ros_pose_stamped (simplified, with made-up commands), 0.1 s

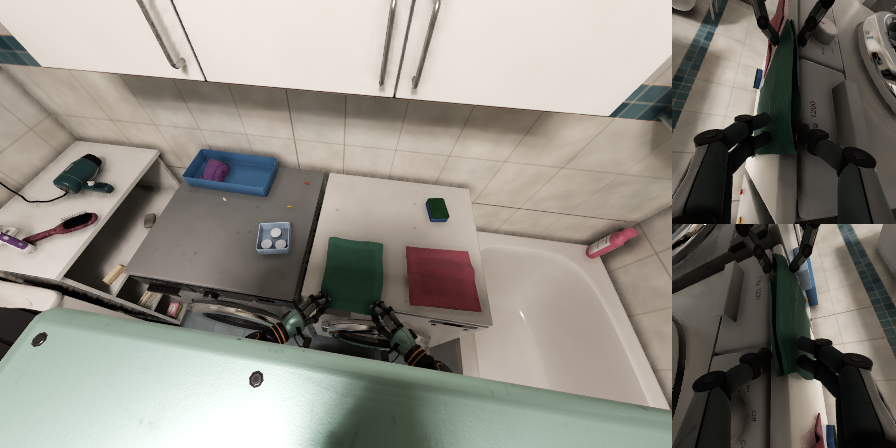R 319 -81 852, 69 69 -23, 32 0 95, 27, tips 0 -22 145, 12 21 147, -12 22 147. L 320 75 852, 70 -68 -23, -32 -1 -95, 27, tips 0 23 145, 12 -22 147, -12 -21 146. Base. Head 9 57. Camera 120 10 1640, 53 8 -84, 15 -99 0
right_pose: {position: {x: 0.3187, y: -0.0809, z: 0.8520}, orientation: {x: 0.381, y: 0.687, z: 0.595, w: 0.170}}
right_gripper: {position: 0.0267}
right_thumb: {thumb_x: 0.0000, thumb_y: -0.0221, thumb_z: 0.1450}
right_index: {index_x: 0.0115, index_y: 0.0214, index_z: 0.1467}
right_middle: {middle_x: -0.0115, middle_y: 0.0220, middle_z: 0.1466}
left_pose: {position: {x: 0.3203, y: 0.0749, z: 0.8519}, orientation: {x: -0.387, y: 0.683, z: -0.594, w: 0.174}}
left_gripper: {position: 0.0273}
left_thumb: {thumb_x: 0.0000, thumb_y: 0.0225, thumb_z: 0.1449}
left_index: {index_x: 0.0115, index_y: -0.0225, index_z: 0.1466}
left_middle: {middle_x: -0.0115, middle_y: -0.0213, middle_z: 0.1464}
base: {forward: 0.0000, left: 0.0000, turn_left: 0.000}
head: {pan: 0.149, tilt: 1.001}

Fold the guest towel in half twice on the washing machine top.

right_pose: {position: {x: 0.3197, y: -0.0806, z: 0.8535}, orientation: {x: 0.398, y: 0.691, z: 0.584, w: 0.150}}
right_gripper: {position: 0.0187}
right_thumb: {thumb_x: 0.0000, thumb_y: -0.0183, thumb_z: 0.1455}
right_index: {index_x: 0.0115, index_y: 0.0162, index_z: 0.1466}
right_middle: {middle_x: -0.0115, middle_y: 0.0167, middle_z: 0.1466}
left_pose: {position: {x: 0.3215, y: 0.0751, z: 0.8539}, orientation: {x: -0.402, y: 0.689, z: -0.582, w: 0.154}}
left_gripper: {position: 0.0198}
left_thumb: {thumb_x: 0.0000, thumb_y: 0.0190, thumb_z: 0.1452}
left_index: {index_x: 0.0115, index_y: -0.0178, index_z: 0.1467}
left_middle: {middle_x: -0.0115, middle_y: -0.0166, middle_z: 0.1465}
base: {forward: 0.0000, left: 0.0001, turn_left: 0.000}
head: {pan: 0.147, tilt: 1.000}
